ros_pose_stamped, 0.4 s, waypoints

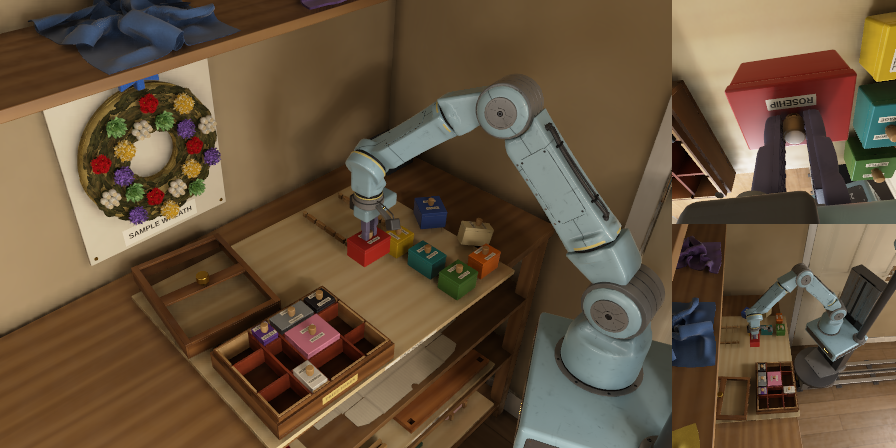R 591 -118 135, 0 -1 -100, -38 -92 1, 14. Camera 243 956 1015, 29 -74 -60, -93 -37 0
pose: {position: {x: 0.5914, y: -0.1176, z: 0.1351}, orientation: {x: 0.981, y: -0.194, z: 0.000, w: 0.004}}
gripper: {position: 0.0142}

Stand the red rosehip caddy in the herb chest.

pose: {position: {x: 0.5703, y: 0.0321, z: 0.1606}, orientation: {x: 0.980, y: -0.198, z: 0.000, w: 0.005}}
gripper: {position: 0.0004}
